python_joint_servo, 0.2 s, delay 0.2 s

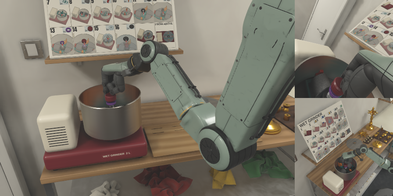R joints 32 8 113 24 -70 -18, 622 -200 223, 33 5 -94, 93 -16 32, 0, tips 28 53 97, 22 61 150, 8 52 90, -13 48 80. Torso joints 789. Base. Camera 115 381 562, 45 -78 -43, -87 -49 -3
arm.servo_j([0.552, 0.138, 1.976, 0.424, -1.221, -0.317])
arm.gripper.move(0.000)
arm.move_thumb(0.028, 0.053, 0.097)
arm.move_index(0.022, 0.061, 0.150)
arm.move_middle(0.008, 0.052, 0.090)
arm.move_ring(-0.013, 0.048, 0.080)
torso.move(0.789)
base.move(0.000, 0.000, 0.000)

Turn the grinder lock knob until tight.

arm.servo_j([0.614, 0.069, 2.060, 0.469, -1.258, -0.360])
arm.move_thumb(0.027, 0.053, 0.097)
arm.move_index(0.023, 0.057, 0.148)
arm.move_middle(0.007, 0.052, 0.090)
base.move(0.000, 0.000, -0.003)
